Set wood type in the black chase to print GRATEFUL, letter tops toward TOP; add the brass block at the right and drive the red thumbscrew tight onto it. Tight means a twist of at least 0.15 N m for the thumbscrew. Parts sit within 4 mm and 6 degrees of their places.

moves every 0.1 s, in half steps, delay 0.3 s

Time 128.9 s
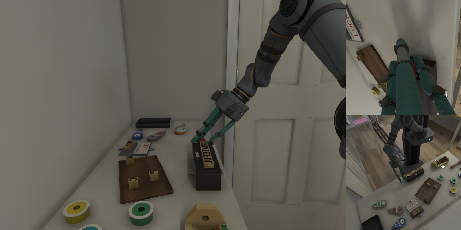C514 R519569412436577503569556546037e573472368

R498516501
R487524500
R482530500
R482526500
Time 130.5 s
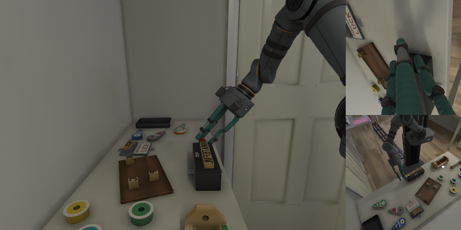C514 R522566412436577503569556546037e575470367

R485512501
R489496501
R500484500
R514478497
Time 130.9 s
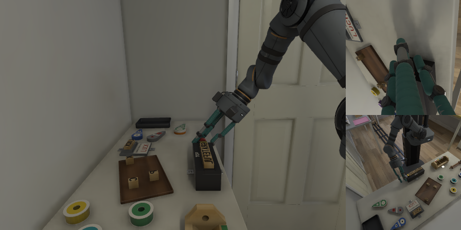C514 R518571412435576503569556546037e573473369

R520472499
R518476500
R515490499
R509504500
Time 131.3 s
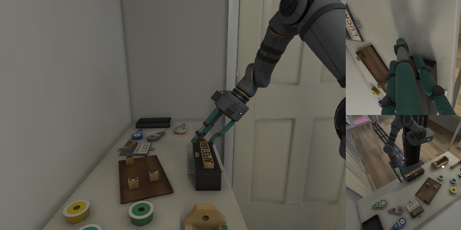C514 R519569412436577503569556547037e573472368

R500516500
R487524500
R482528500
R482526500
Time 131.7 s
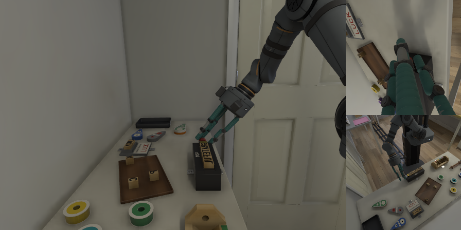C514 R522566412436577503569556546037e575470367

R484514499
R488498499
R500484500
R513478500
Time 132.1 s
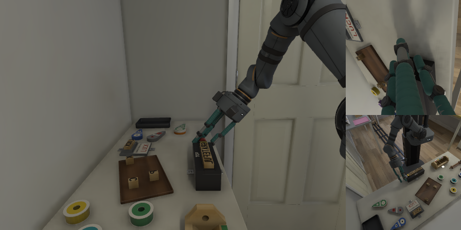C514 R519570412435576503569556546037e573473369

R520472499
R520472499
R517486498
R510504497
